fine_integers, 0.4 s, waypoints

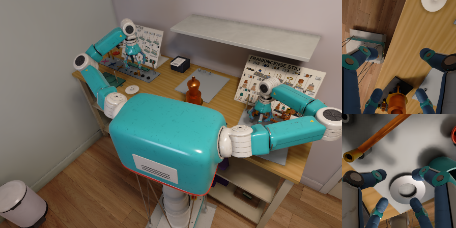R 398 -333 976, -1 1 -100, -100 -8 1, 52, tips 0 -33 123, 33 0 123, 0 33 123, -33 0 123. L 393 382 1177, 0 0 -100, 57 82 0, 80, tips 0 47 123, 47 0 123, 0 -46 123, -47 0 123. Base. Camera -469 -287 1798, 63 35 -70, 41 -91 -8
39809,-33274,97604,23125,-21263,-147,5192,0,-3260,12297,3284,0,12321,0,3272,12286,-3259,0,12311,39331,38158,117719,-9426,-29936,-22,7954,0,4659,12311,4679,0,12330,0,-4635,12308,-4661,0,12324,0,0,0

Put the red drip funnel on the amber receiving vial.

39420,-44049,95209,22300,-22040,14,5191,0,-3210,12289,3295,0,12316,0,3284,12280,-3258,0,12302,39356,38181,117700,-9426,-29932,-25,7996,0,4674,12311,4707,0,12332,0,-4669,12309,-4635,0,12317,-5,-2,2
